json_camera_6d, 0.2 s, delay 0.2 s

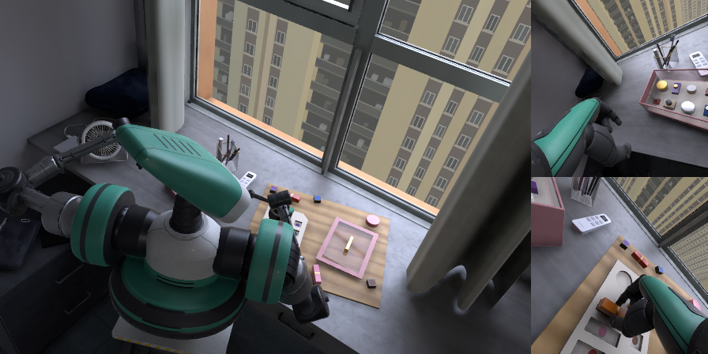R 29 176 1614, -15 82 55, 28 -50 82, 7, tips 15 31 125, 15 61 126, 6 45 64, -10 41 58, -21 41 52. L -410 -56 1503, -12 73 67, -1 67 -74, 23, tips 15 -21 124, 15 -73 126, 7 -44 74, -10 -40 66, -22 -39 60. Base. Camera 2046, 13 -73 -67
{"right": {"position": [0.029, 0.176, 1.614], "rotation": [-0.949, -0.277, 0.150, 0.276, -0.498, 0.822], "gripper": 0.007, "thumb": [0.015, 0.031, 0.125], "index": [0.015, 0.061, 0.126], "middle": [0.006, 0.045, 0.064], "ring": [-0.010, 0.041, 0.058], "little": [-0.021, 0.041, 0.052]}, "left": {"position": [-0.410, -0.056, 1.503], "rotation": [0.993, 0.093, 0.073, -0.008, 0.672, -0.741], "gripper": 0.023, "thumb": [0.015, -0.021, 0.124], "index": [0.015, -0.073, 0.126], "middle": [0.007, -0.044, 0.074], "ring": [-0.010, -0.040, 0.066], "little": [-0.022, -0.039, 0.060]}, "base": [0.000, 0.000, 0.000]}

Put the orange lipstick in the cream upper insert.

{"right": {"position": [0.026, 0.181, 1.613], "rotation": [-0.948, -0.282, 0.149, 0.297, -0.613, 0.732], "gripper": 0.000, "thumb": [0.016, 0.039, 0.123], "index": [0.016, 0.053, 0.124], "middle": [0.006, 0.045, 0.064], "ring": [-0.010, 0.041, 0.058], "little": [-0.020, 0.040, 0.053]}, "left": {"position": [-0.410, -0.055, 1.502], "rotation": [0.993, 0.093, 0.074, -0.008, 0.672, -0.740], "gripper": 0.024, "thumb": [0.015, -0.021, 0.124], "index": [0.015, -0.073, 0.126], "middle": [0.006, -0.044, 0.074], "ring": [-0.010, -0.041, 0.065], "little": [-0.021, -0.039, 0.060]}, "base": [0.000, 0.000, 0.000]}
